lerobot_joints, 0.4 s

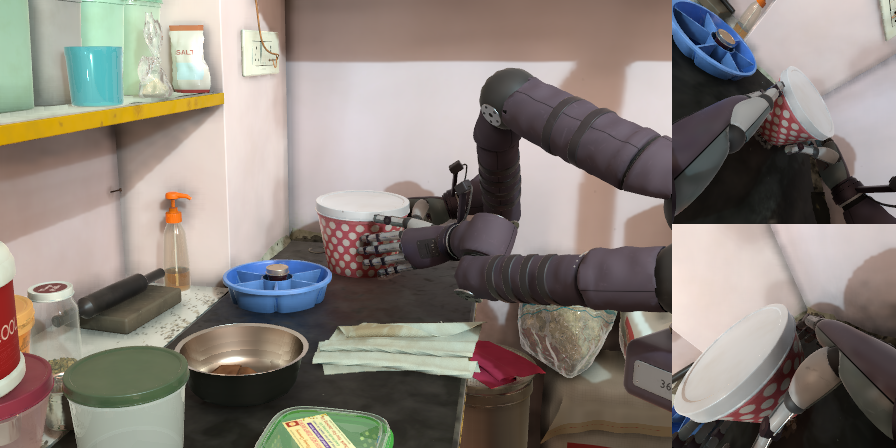R joints 74 44 -43 93 -61 -85 115, 128 -850 73, 90 6 -42, 7 -100 -1, 114, tips 15 -47 122, 23 127 125, 4 132 125, -13 133 120, -30 129 104. L joints -60 117 68 29 151 -1 -138, 121 -728 101, -63 -76 -13, -77 59 24, 28, tips 61 -118 83, 27 -156 114, 6 -167 120, -19 -161 111, -41 -137 96. Torso joints 464. Camera 995 347 439, -52 -82 -23, -85 53 0
{"right_j1.pos": 73.9, "right_j2.pos": 44.4, "right_j3.pos": -42.9, "right_j4.pos": 93.4, "right_j5.pos": -60.7, "right_j6.pos": -84.9, "right_j7.pos": 114.7, "right_grip.pos": 100, "right_thumb_x.pos": 15.2, "right_thumb_y.pos": -47.2, "right_thumb_z.pos": 121.8, "right_index_x.pos": 22.8, "right_index_y.pos": 127.4, "right_index_z.pos": 124.7, "right_middle_x.pos": 3.9, "right_middle_y.pos": 132.3, "right_middle_z.pos": 124.5, "right_ring_x.pos": -12.6, "right_ring_y.pos": 132.8, "right_ring_z.pos": 119.8, "right_little_x.pos": -30.5, "right_little_y.pos": 129.5, "right_little_z.pos": 104.4, "left_j1.pos": -59.6, "left_j2.pos": 116.8, "left_j3.pos": 68.0, "left_j4.pos": 28.5, "left_j5.pos": 151.0, "left_j6.pos": -1.3, "left_j7.pos": -138.5, "left_grip.pos": 25, "left_thumb_x.pos": 61.3, "left_thumb_y.pos": -118.3, "left_thumb_z.pos": 82.6, "left_index_x.pos": 27.5, "left_index_y.pos": -155.9, "left_index_z.pos": 113.6, "left_middle_x.pos": 5.7, "left_middle_y.pos": -167.2, "left_middle_z.pos": 120.0, "left_ring_x.pos": -18.7, "left_ring_y.pos": -160.9, "left_ring_z.pos": 111.1, "left_little_x.pos": -40.9, "left_little_y.pos": -136.5, "left_little_z.pos": 96.3, "t1.pos": 464.4}

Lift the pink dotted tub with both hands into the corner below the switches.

{"right_j1.pos": 76.2, "right_j2.pos": 45.6, "right_j3.pos": -42.8, "right_j4.pos": 90.6, "right_j5.pos": -61.9, "right_j6.pos": -86.4, "right_j7.pos": 115.8, "right_grip.pos": 100, "right_thumb_x.pos": 15.7, "right_thumb_y.pos": -47.3, "right_thumb_z.pos": 121.7, "right_index_x.pos": 23.7, "right_index_y.pos": 124.2, "right_index_z.pos": 127.5, "right_middle_x.pos": 4.0, "right_middle_y.pos": 132.5, "right_middle_z.pos": 124.4, "right_ring_x.pos": -12.5, "right_ring_y.pos": 132.9, "right_ring_z.pos": 119.8, "right_little_x.pos": -30.6, "right_little_y.pos": 132.9, "right_little_z.pos": 100.9, "left_j1.pos": -60.4, "left_j2.pos": 118.0, "left_j3.pos": 71.1, "left_j4.pos": 27.9, "left_j5.pos": 158.4, "left_j6.pos": -2.9, "left_j7.pos": -149.3, "left_grip.pos": 23, "left_thumb_x.pos": 61.3, "left_thumb_y.pos": -118.3, "left_thumb_z.pos": 82.5, "left_index_x.pos": 27.6, "left_index_y.pos": -149.4, "left_index_z.pos": 120.7, "left_middle_x.pos": 4.7, "left_middle_y.pos": -170.2, "left_middle_z.pos": 117.0, "left_ring_x.pos": -18.6, "left_ring_y.pos": -160.2, "left_ring_z.pos": 111.6, "left_little_x.pos": -40.9, "left_little_y.pos": -136.5, "left_little_z.pos": 96.3, "t1.pos": 463.1}
